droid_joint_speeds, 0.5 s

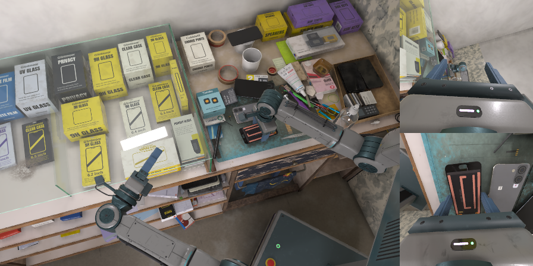R joints 6 7 91 7 -97 -48, 495 -294 30, 1 0 -100, 75 -67 1, 70. L joints 41 3 46 97 -95 -23, 704 69 295, -4 -100 8, -34 9 94, 92. Torso joints 879. Camera 412 313 1166, 22 -38 -90, -87 -49 -1

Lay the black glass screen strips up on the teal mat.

[0.00, -0.01, -0.05, -0.01, 0.05, -0.01, 0.45, 0.00, 0.00, 0.00, 0.00, 0.00, 0.00, 0.17, 0.000]
